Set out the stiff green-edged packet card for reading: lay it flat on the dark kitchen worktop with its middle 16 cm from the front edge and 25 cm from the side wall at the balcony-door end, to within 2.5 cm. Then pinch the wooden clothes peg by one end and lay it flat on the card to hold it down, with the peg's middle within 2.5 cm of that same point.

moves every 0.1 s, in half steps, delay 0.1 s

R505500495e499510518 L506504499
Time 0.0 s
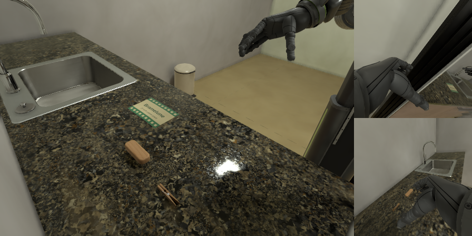C537 R547537360460562433415501552081t513490603i518589604m503590605r489590602l476588586e586473439 L657552302429531563563490577081t513510603i518411604m503411605r489410602l476412586e772567321

R509504491500500498500e502510512 L507512497
R507516493e500522514 L507522497e464526483
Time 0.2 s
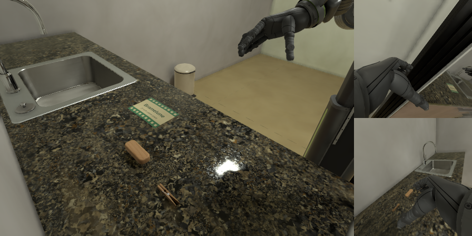C537 R548537360460563433414501552081t513490603i518589604m503590605r489590602l476588586e586473438 L657553302429531563563489577081t513510603i518411604m503411605r489410602l476412586e772567321

R505532495e497544520 L506536499e464542483
R505548497e493560519 L506552499e466554483
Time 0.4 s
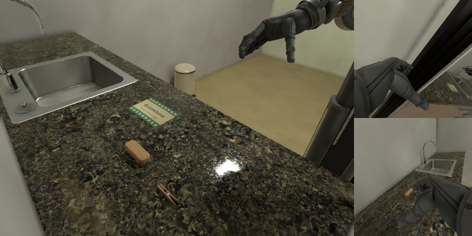C537 R548539360460563433415501552081t513490603i518589604m503590605r489590602l476588586e586475438 L657555302429531563563489577081t513510603i518411604m503411605r489410602l476412586e772570321

R505562497e490570517 L506566499e468562485
R505562497e490570517 L506568499e470562486
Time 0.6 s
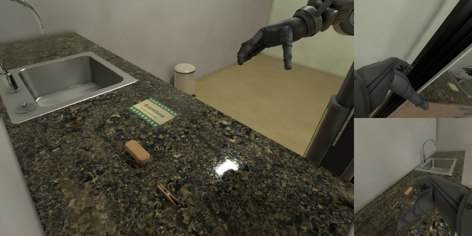C537 R547546360460563433415501552081t513490603i518589604m503590605r489590602l476588586e586479438 L657561302429531563563489577081t513510603i518411604m503411605r489410602l476412586e772575321

R507558495e494568517 L506562499e468560483
R509554495e497566520 L506558499e468558481
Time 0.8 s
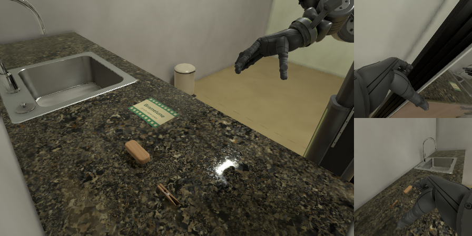C537 R547550360460563433415501552081t513490603i518589604m503590605r489590602l476588586e585485438 L657565302429531563563489577081t513510603i518411604m503411605r489410602l476412586e772580321

R509552495e499566520 L506556499e468558481
R507550497e499564520 L506554499e468558481
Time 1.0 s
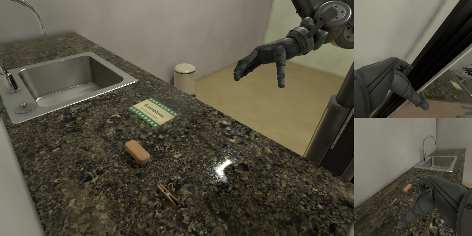C537 R547555360460563433415501552081t513490603i518589604m503590605r489590602l476588586e585489438 L657570302429531563563489577081t513510603i518411604m503411605r489410602l476412586e772584321

R507550497e499562520 L506552499e468556481
R507548497e499560520 L506552499e470554482
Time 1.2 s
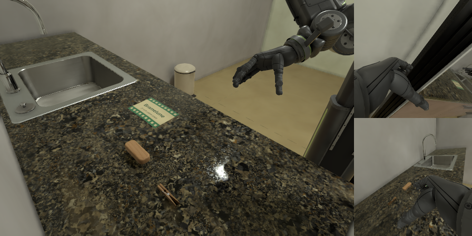C537 R547559360460563433415501552081t513490603i518589604m503590605r489590602l476588586e585494438 L657574302429531563563489577081t513510603i518411604m503411605r489410602l476412586e771589321

R507542495e503558521 L506546499e469550479
R507526495e507546521 L506532499e469538477
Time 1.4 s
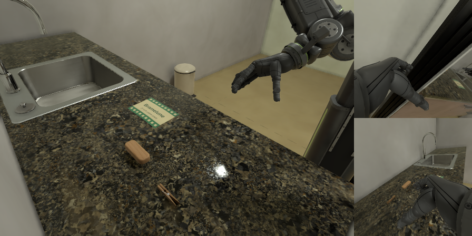C537 R548563360460563433415501552081t513490603i518589604m503590605r489590602l476588586e585498438 L657578302429531563563489577081t513510603i518411604m503411605r489410602l476412586e771593321

hold
hold
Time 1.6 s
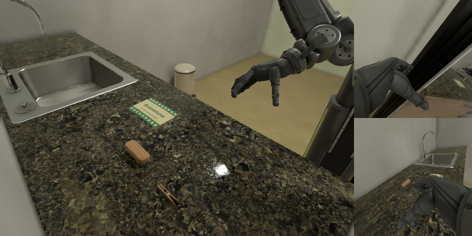C537 R548565360461563433414501552081t513490603i518589604m503590605r489590602l476588586e586500438 L657580302429531563563489577081t513510603i518411604m503411605r489410602l476412586e771595321

R503498496
hold
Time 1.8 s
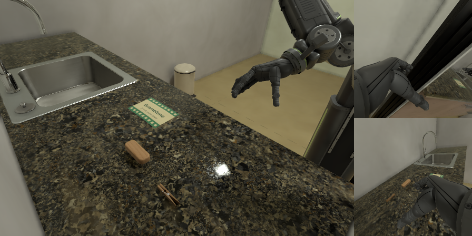C537 R548565360460563433414501552081t513490603i518589604m503590605r489590602l476588586e586500439 L657580302429531563563489577081t513510603i518411604m503411605r489410602l476412586e771595321

hold
R503500496500500500500 L506504499
R487504492508498497500
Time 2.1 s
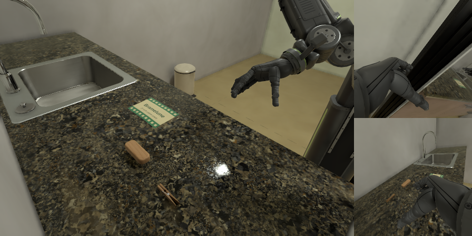C537 R548565360460563433414501552081t513490603i518589604m503590605r489590602l476588586e586500439 L657580302429531563563489577081t513510603i518411604m503411605r489410602l476412586e771595321

R467510489517496494500
R445516488530494490500e475524503
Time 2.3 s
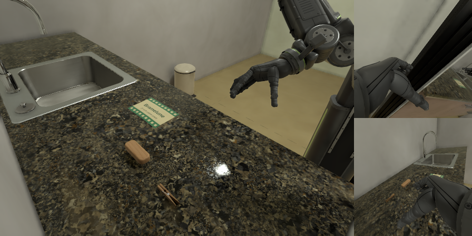C537 R544566359463568437414500550081t513490603i518589604m503590605r489590602l476588586e586500438 L657580302429531563563489577081t513510603i518411604m503411605r489410602l476412586e771595321

R431520490536492487500e470530500
R423524499540486486500
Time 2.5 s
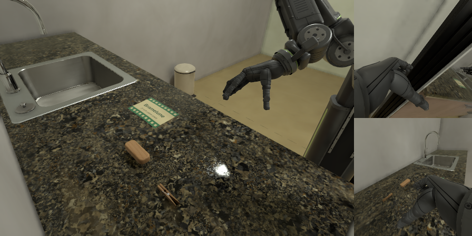C537 R539567359466574442413498549081t513490603i518589604m503590605r489590602l476588586e584501437 L657580302429531563563489577081t513510603i518411604m503411605r489410602l476412586e771595321

R422526509540482486500
R426524524538478487500
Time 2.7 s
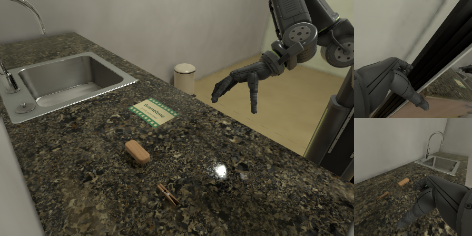C537 R532570359473583451410497544081t513490603i518589604m503590605r489590602l476588586e583502435 L657580302429531563563489577081t513510603i518411604m503411605r489410602l476412586e771595321

R430524537538474489500
R434524549533468493500
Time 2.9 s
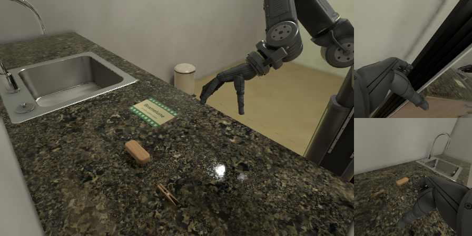C537 R526572362479589459407496536081t513490603i518589604m503590605r489590602l476588586e583502435 L657580302429531563563489577081t513510603i518411604m503411605r489410602l476412586e771595321

R439526560531464496500
R446526571528462500500
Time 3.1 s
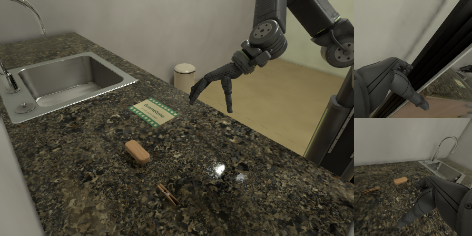C537 R520575368485593465404494526081t513490603i518589604m503590605r489590602l476588586e584502437 L657580302429531563563489577081t513510603i518411604m503411605r489410602l476412586e771595321

R451528578526460504500
R458528583522460505500
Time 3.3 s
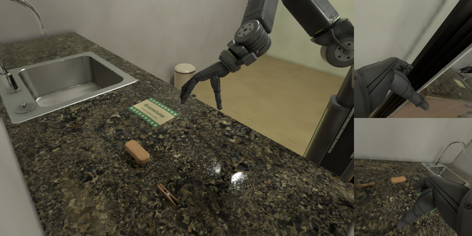C537 R515577374489595471401492513081t513490603i518589604m503590605r489590602l476588586e585503440 L657580302429531563563489577081t513510603i518411604m503411605r489410602l476412586e771595321

R466530586519458509500
R472532587516458512500
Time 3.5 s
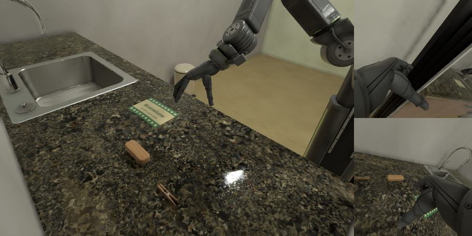C537 R511580382490596475401490500081t513490603i518589604m503590605r489590602l476588586e586503444 L657580302429531563563489577081t513510603i518411604m503411605r489410602l476412586e771595321

R476534587514456514500
R478532586512458518500
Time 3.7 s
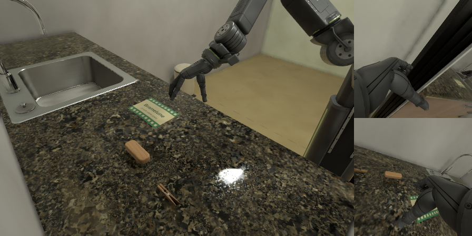C537 R508583390489597478402486486081t513490603i518589604m503590605r489590602l476588586e588504447 L657580302429531563563489577081t513510603i518411604m503411605r489410602l476412586e771595321

R480532584509458520500
R482532582507460523500
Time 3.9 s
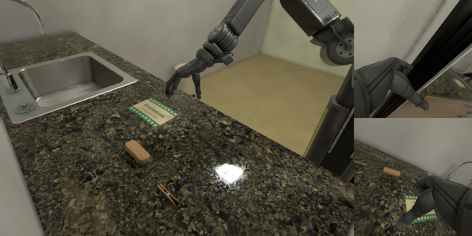C537 R506585397486597479406481473081t513490603i518589604m503590605r489590602l476588586e589507452 L657580302429531563563489577081t513510603i518411604m503411605r489410602l476412586e771595321

R485534581507460525500
R485534577506462527500
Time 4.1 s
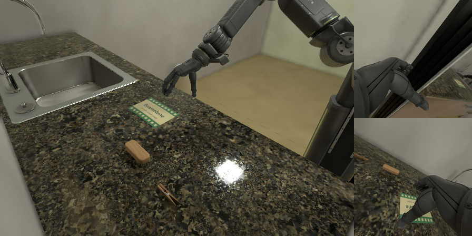C537 R503587405481596479411474462081t513490603i518589604m503590605r489590602l476588586e590512458 L657580302429531563563489577081t513510603i518411604m503411605r489410602l476412586e771595321

R486532571506464527500
R490528557505470523500
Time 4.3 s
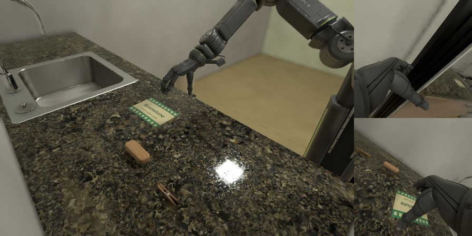C537 R501590411476594478419468452081t513490603i518589604m503590605r489590602l476588586e591517464 L657580302429531563563489577081t513510603i518411604m503411605r489410602l476412586e771595321

R494524544503476519500
R499516524502486512500
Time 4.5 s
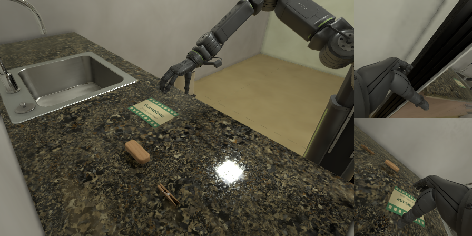C537 R500592416472593477425463445081t513490603i518589604m503590605r489590602l476588586e592520466 L657580302429531563563489577081t513510603i518411604m503411605r489410602l476412586e771595321

hold
hold
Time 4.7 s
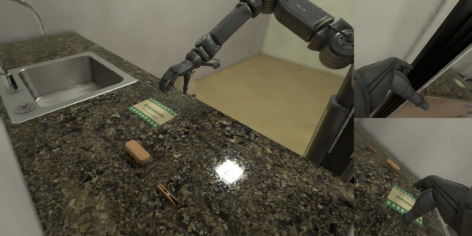C537 R500593417470592476428462442081t513490603i518589604m503590605r489590602l476588586e592522468 L657580302429531563563489577081t513510603i518411604m503411605r489410602l476412586e771595321

hold
hold
hold
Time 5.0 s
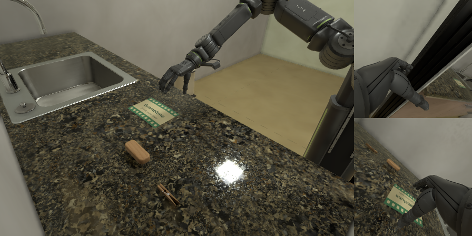C537 R500593417470592476428462442081t513490603i518589604m503590605r489590602l476588586e592522468 L657580302429531563563489577081t513510603i518411604m503411605r489410602l476412586e771595321

R506500499
R508500497
hold
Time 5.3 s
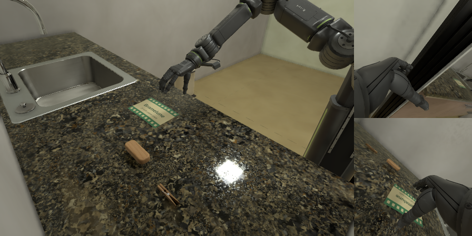C537 R500593417470592476428462442081t513490603i518589604m503590605r489590602l476588586e592522468 L657580302429531563563489577081t513510603i518411604m503411605r489410602l476412586e771595321

hold
hold
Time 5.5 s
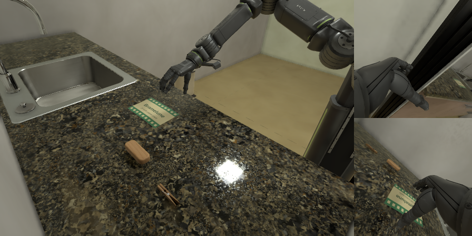C537 R500593417470592476428462442081t513490603i518589604m503590605r489590602l476588586e592522468 L657580302429531563563489577081t513510603i518411604m503411605r489410602l476412586e771595321

hold
Rt509508502i501506497m500503500r500501500
Rt534529500i504516492m500515497r499507498l499502499
Rt547556486i509528481m501529489r496519491l494507495
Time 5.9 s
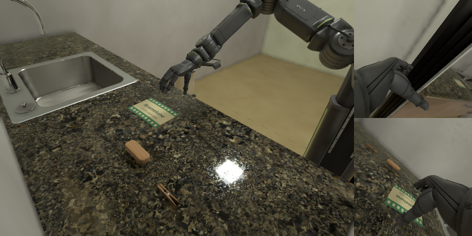C537 R500593417470592476428462442081t525498605i519594602m503594605r489592602l476588586e592522468 L657580302429531563563489577081t513510603i518411604m503411605r489410602l476412586e771595321

Rt536571470i510527478m501535480r493524486l490510492
Rt515556471i507517484m501525482r493523483l486513487
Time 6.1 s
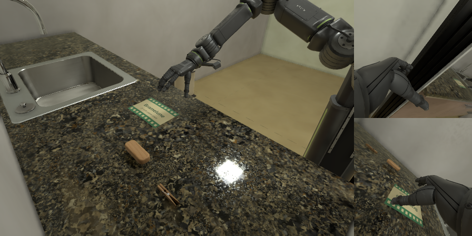C537 R500593417470592476428462442065t561539593i526614589m504618596r486607595l471593582e592522468 L657580302429531563563489577081t513510603i518411604m503411605r489410602l476412586e771595321

Rt498532481i503508491m501513488r495517484l489509490
Rt496513491i501505494m501505494l492505493
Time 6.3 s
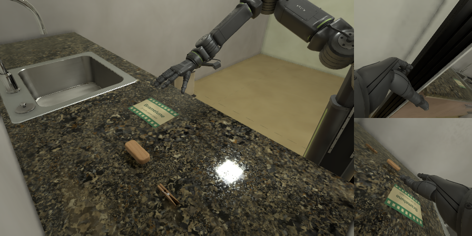C537 R500593417470592476428462442045t562567576i528620582m504629585r482620584l463601574e592522468 L657580302429531563563489577081t513510603i518411604m503411605r489410602l476412586e771595321

Rt496506497l496503495
R504504499t498503498i500499500m500498503r500498502l498500500
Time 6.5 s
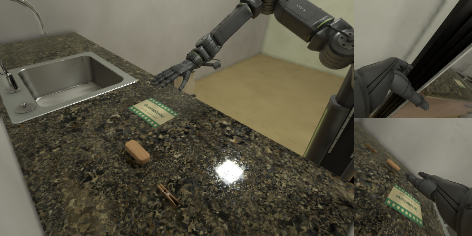C537 R500593417470592476428462442043t559572573i529622579m505631583r481624579l460603571e592522468 L657580302429531563563489577081t513510603i518411604m503411605r489410602l476412586e771595321

R500522500i499494506m500492509r501493508l501495505
R496546499i499491509m500489511r501491509l501493507
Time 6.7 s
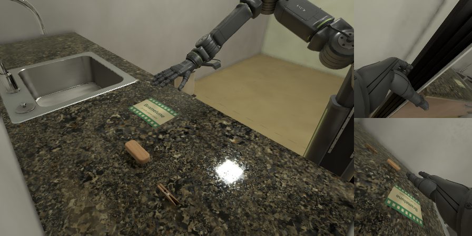C537 R500595417470592476428462442036t558573573i528618583m505626589r481619584l460600574e592523468 L657580302429531563563489577081t513510603i518411604m503411605r489410602l476412586e771595321

R492566499i499494506m500490509r501490510l502492507
R490574499i499494506m500496504r500495504l501496504
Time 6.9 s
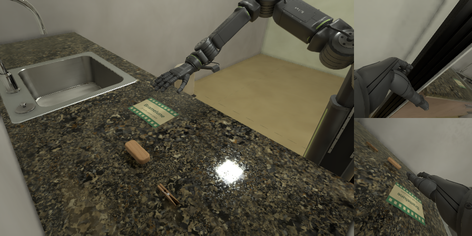C537 R499599417470592476428462443032t558573573i528614587m505621594r482615589l460596577e590528469 L657580302429531563563489577081t513510603i518411604m503411605r489410602l476412586e771595321

R490578501i500498502r500499501l500499501
R492578501t499501500i500496503m500497503r500498501l501498502
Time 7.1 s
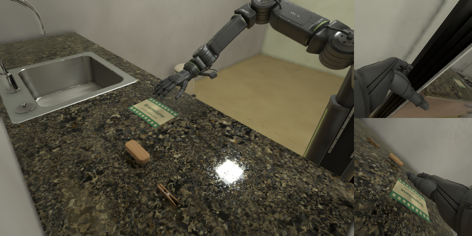C537 R497606417470592476428462443030t558573573i527612589m505620595r482613590l461595579e588534470 L657580302429531563563489577081t513510603i518411604m503411605r489410602l476412586e771595321

R496570499t498502499i499495504m500493505r501494504l501496503
R498560498t496503499i499491506m500490506r501491506l502494504
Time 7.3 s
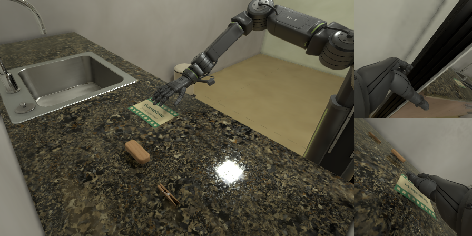C537 R496612417470592476428461442027t557574572i527610591m505617597r482611592l462593580e587540470 L657580302429531563563489577081t513510603i518411604m503411605r489410602l476412586e771595321

R500544498t501500500i500500501m500501499r500501500l500501499
R502534498i500503498r500503498
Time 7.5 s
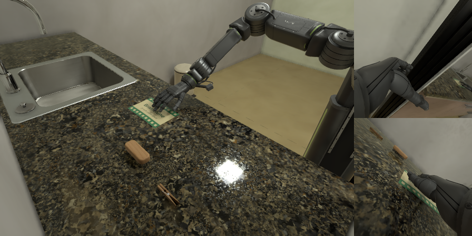C537 R496616417470592476428461442021t555575572i526606594m505612600r483607595l462590582e586544470 L657580302429531563563489577081t513510603i518411604m503411605r489410602l476412586e771595321

R504524501l499503498
R507520497r500501499
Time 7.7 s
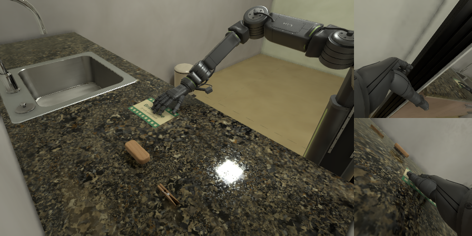C537 R495619418470592476428461442027t558574573i527609592m505618597r483610592l462593580e585546470 L657580302429531563563489577081t513510603i518411604m503411605r489410602l476412586e771595321

R516514490500498498500
R527510480500494498500
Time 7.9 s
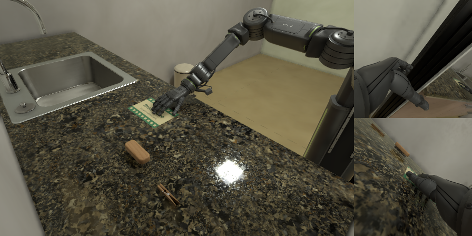C537 R496619417469592476428461442029t558574573i526611590m505620595r482612591l461593580e585547470 L657580302429531563563489577081t513510603i518411604m503411605r489410602l476412586e771595321

R542508463500490498500i501499501m500497502
R556506449500484498500i501498502
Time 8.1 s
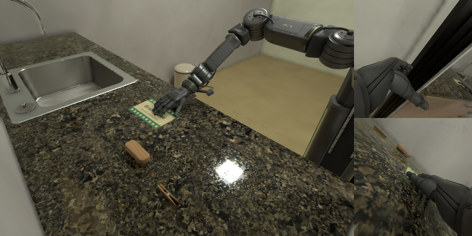C537 R498619415470592475430461440029t558574572i526612590m504621594r482612591l461593580e586548471 L657580302429531563563489577081t513510603i518411604m503411605r489410602l476412586e771595321

R572506435500480498500t500499500i501497502m500496503r500498502
R581506427500476498500m500495503
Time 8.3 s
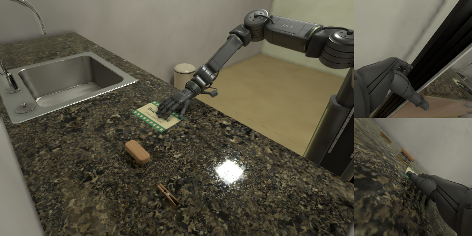C537 R503619410471592473433461437029t558574572i526612590m504620594r482612591l461593580e587549472 L657580303429531563563489577081t513510603i518411604m503411605r489410602l476412586e771595321

R586506421500476498500m501495504r500498502
R588506420502474498500i502497502m501495504r501497502
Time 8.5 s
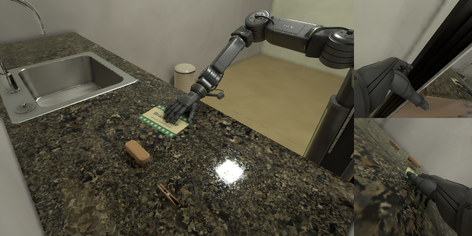C537 R510619403473592471438460432029t558574572i526611590m504619595r482612592l461593580e589550474 L657580303429531563563489577081t513510603i518411604m503411605r489410602l476412586e771595321

R588506420502474498500i502497502m501495504
R590508418502474498500
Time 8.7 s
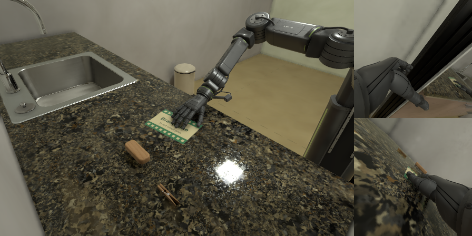C537 R517619397475592469443460428029t558573572i527610591m504619595r482611592l461593580e590552474 L657580303429531563563489577081t513510603i518411604m503411605r489410602l476412586e771595321

R590508418503474496500i501497502m501495504
R590508418503474496500m501495504
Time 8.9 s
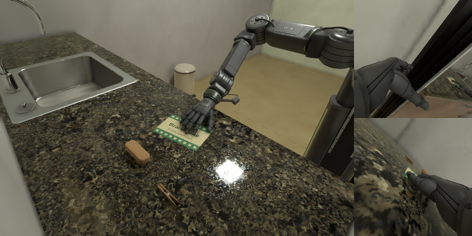C537 R525619390477592468449460424029t558573572i527610591m504619596r482611592l461593580e590554474 L657580303429531563563489577081t513510603i518411604m503411605r489410602l476412586e771595321

R590508420503472496500i501497502
R590508418502472498500
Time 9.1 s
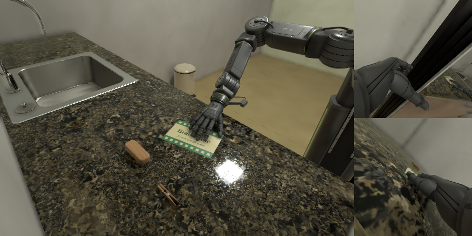C537 R532619383479592466455460420028t558573572i527610591m504618596r483610592l461593580e589555474 L657580303429531563563489577081t513510603i518411604m503411605r489410602l476412586e771595321

R590510418503472496500m501494504
R588510420503474496500i501498502
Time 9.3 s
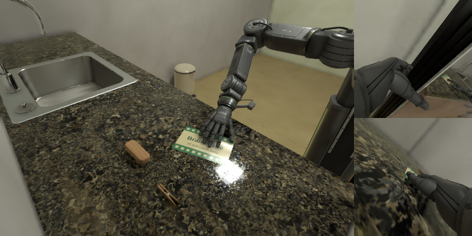C537 R539619376482592464461460417028t558573572i527610591m504618596r483610592l461593580e587557472 L657580303429531563563489577081t513510603i518411604m503411605r489410602l476412586e771595321

R583510425503476496500r500499501
R576510434502478498500
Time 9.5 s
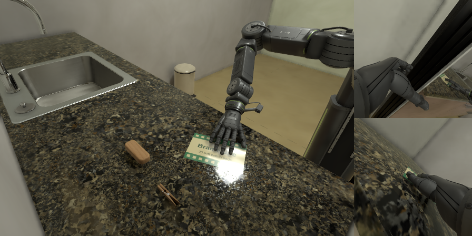C537 R546619370485592463467460415028t558573572i527610591m504618596r483610592l461593580e585560470 L657580303429531563563489577081t513510603i518411604m503411605r489410602l476412586e771595321

R562510446504482499500
R546506460504486499500i500498502
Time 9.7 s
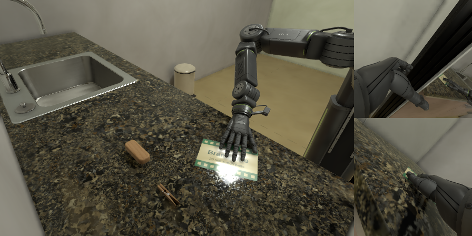C537 R551619365487592462472460413028t558573572i527610592m504618596r483610593l461593580e583561468 L657580303429531563563489577081t513510603i518411604m503411605r489410602l476412586e771595321

R528488474
R511464481m502495504
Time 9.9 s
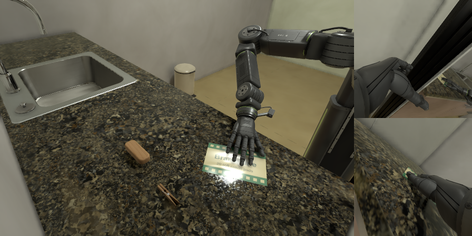C537 R553618363488592462474460412027t558573572i527609593m505616597r483610593l461593580e582561467 L657580302429531563563489577081t513510603i518411604m503411605r489410602l476412586e771595321

R491436480i500500499r500501499
R473416476502498498500i500502498m500502498e466378457
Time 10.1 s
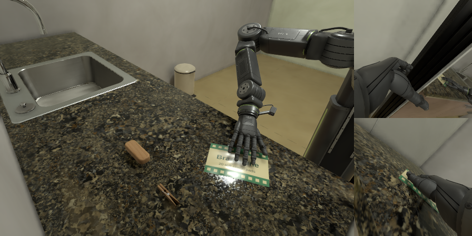C537 R553613362489592463474461411025t558573572i527608593m506613600r483610593l461593580e580556466 L657580302429531563563489577081t513510603i518411604m503411605r489410602l476412586e771595321

R467416473m499504497
R474430472500498498500m499504497
